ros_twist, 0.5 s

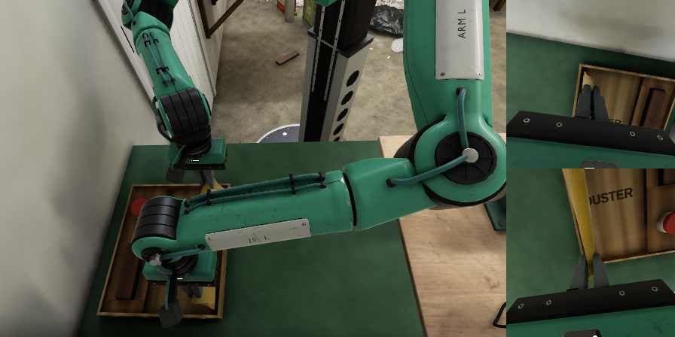R 539 177 153, 10 10 -99, 74 -67 0, 9. L 692 350 152, 16 18 -97, 74 -67 -1, 3. Base. Camera 629 514 732, -28 -43 -86, -76 64 -7

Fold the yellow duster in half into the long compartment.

right_twist: {linear: {x: 0.066, y: -0.060, z: -0.103}, angular: {x: 0.00, y: 0.00, z: 0.00}}
right_gripper: {position: 0.005}
left_twist: {linear: {x: 0.065, y: -0.059, z: -0.103}, angular: {x: 0.00, y: 0.00, z: 0.00}}
left_gripper: {position: 0.005}
cmd_vel: {linear: {x: 0.000, y: 0.000}, angular: {z: 0.000}}
